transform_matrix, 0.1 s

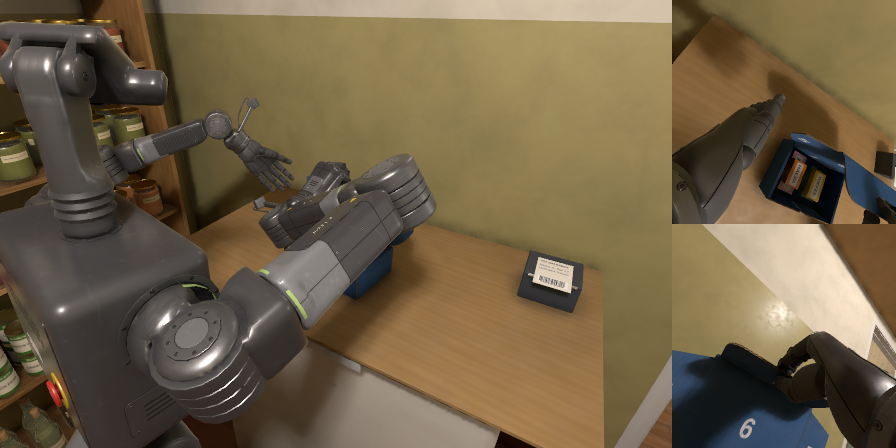R 560 54 1107, 93 4 -36, 36 0 93, 0, tips 15 41 123, 22 53 125, 6 53 126, -10 42 56, -22 41 51. L 554 242 1069, 18 -88 -44, -64 -44 63, 29, tips 56 -104 75, 26 -141 100, 4 -154 102, -18 -145 98, -40 -123 85. Base. Camera -101 -500 1469, 66 57 -49, 66 -75 1
right matrix: -0.040 0.358 0.933 0.560 0.999 0.004 0.041 0.054 0.011 0.934 -0.357 1.107; gripper: 0.000; thumb: 0.015 0.041 0.123; index: 0.022 0.053 0.125; middle: 0.006 0.053 0.126; ring: -0.010 0.042 0.056; little: -0.022 0.041 0.051
left matrix: 0.746 -0.641 0.178 0.554 -0.168 -0.441 -0.882 0.242 0.644 0.628 -0.437 1.069; gripper: 0.029; thumb: 0.056 -0.104 0.075; index: 0.026 -0.141 0.100; middle: 0.004 -0.154 0.102; ring: -0.018 -0.145 0.098; little: -0.040 -0.123 0.085
base: 0.000 0.000 0.000

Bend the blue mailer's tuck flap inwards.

right matrix: -0.037 0.271 0.962 0.561 0.999 0.007 0.037 0.054 0.003 0.962 -0.271 1.083; thumb: 0.018 0.068 0.110; index: 0.020 0.037 0.117; middle: 0.004 0.033 0.114; ring: -0.010 0.043 0.056
left matrix: 0.747 -0.641 0.178 0.555 -0.168 -0.441 -0.882 0.242 0.644 0.628 -0.437 1.069; thumb: 0.055 -0.104 0.075; index: 0.027 -0.144 0.097; middle: 0.004 -0.153 0.102; little: -0.040 -0.122 0.085
